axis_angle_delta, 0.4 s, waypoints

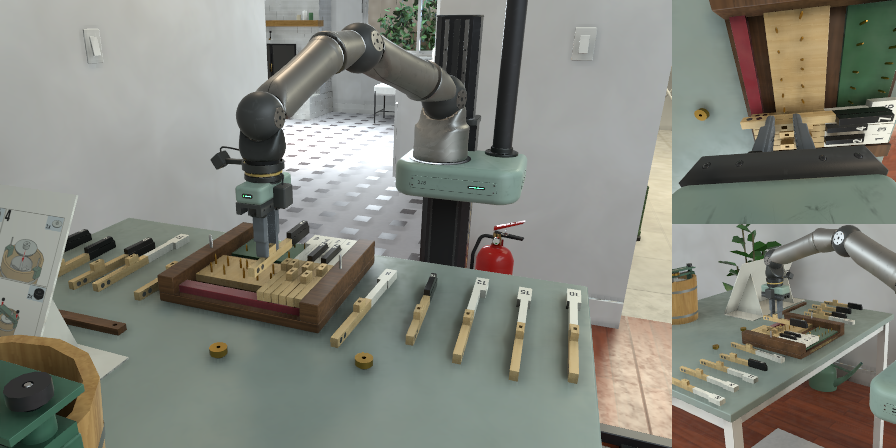R 727 -155 103, 0 1 -100, -100 -1 0, 25. Base. Camera 1491 281 464, -87 -35 -34, -37 93 0

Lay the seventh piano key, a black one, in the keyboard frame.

position: 0.0 -0.1 -0.5; rotation: -0.99 0.12 -0.11 0.1; gripper: 1.3
base: 0.0 0.0 0.0
